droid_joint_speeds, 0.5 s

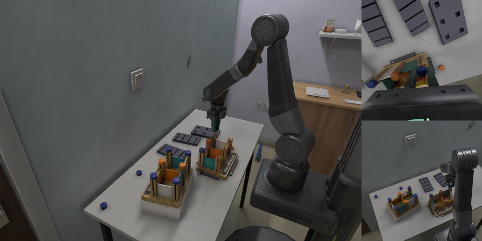R joints 14 31 104 0 46 1, 432 -161 146, 0 0 -100, -27 -96 0, 25. Torso joints 463. Base. Camera 121 838 747, 41 -78 -47, -89 -46 1

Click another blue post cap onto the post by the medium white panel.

[0.00, 0.02, 0.00, 0.00, -0.03, 0.00, 0.99, 0.000, 0.000, 0.000, 0.000]
